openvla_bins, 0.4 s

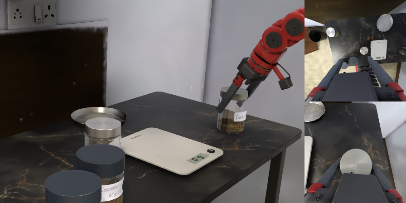R 211 9 1237, -39 70 60, 72 -17 67, 80. L -172 -233 818, -5 95 30, 61 -20 76, 80. Camera 1180, 6 -95 -30

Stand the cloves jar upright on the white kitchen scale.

152 95 84 129 127 129 255 128 128 128 128 128 128 255
